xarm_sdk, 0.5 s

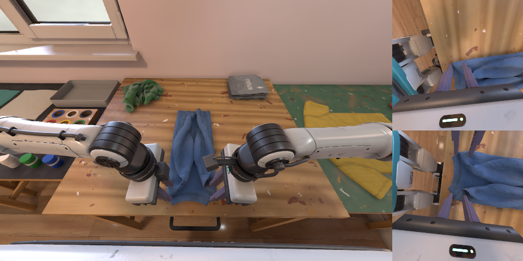R 280 -53 854, 0 26 -97, 100 0 0, 31. L 278 89 855, 1 -17 -99, 100 1 0, 31. Base. Camera 146 1 1306, 63 1 -77, 1 -100 0
right.set_servo_cartesian([280.2, -53.4, 854.2, -179.8, -15.0, 90.1])
right.set_gripper_position(209)
left.set_servo_cartesian([277.8, 89.1, 855.2, 179.8, 9.9, 90.6])
left.set_gripper_position(209)
base.move(0.0, 0.0, 0.0)

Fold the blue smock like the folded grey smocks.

right.set_servo_cartesian([280.9, -50.1, 844.3, -179.8, -15.0, 90.1])
left.set_servo_cartesian([277.0, 87.1, 843.6, 179.8, 9.9, 90.6])
base.move(0.1, 0.0, 0.0)
